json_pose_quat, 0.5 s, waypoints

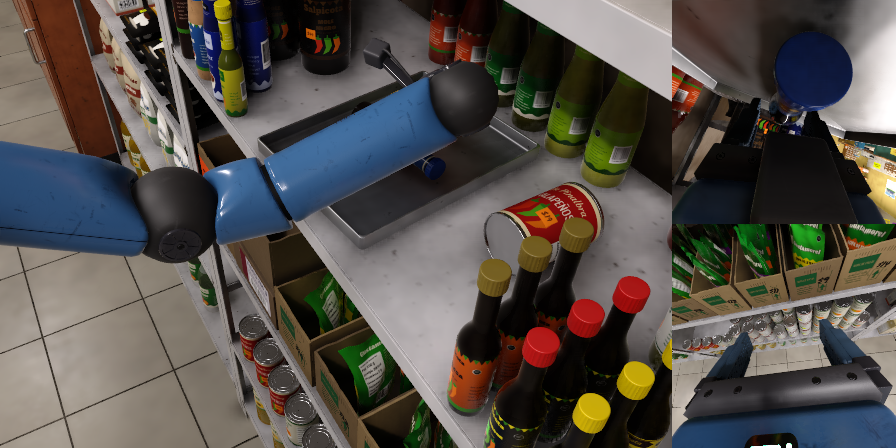R 361 -222 1017, 75 6 -65, 3 -100 -6, 94. L 716 271 1248, 6 76 -64, -97 -9 -21, 64. Camera 308 -355 1775, 34 64 -69, 88 -48 -1
{"right": {"position": [0.361, -0.222, 1.017], "rotation": [0.032, -0.909, 0.000, -0.415], "gripper": 0.094}, "left": {"position": [0.716, 0.271, 1.248], "rotation": [0.346, -0.699, 0.578, 0.241], "gripper": 0.064}}

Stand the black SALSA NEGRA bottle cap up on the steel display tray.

{"right": {"position": [0.361, -0.223, 1.017]}, "left": {"position": [0.716, 0.269, 1.248], "gripper": 0.024}}
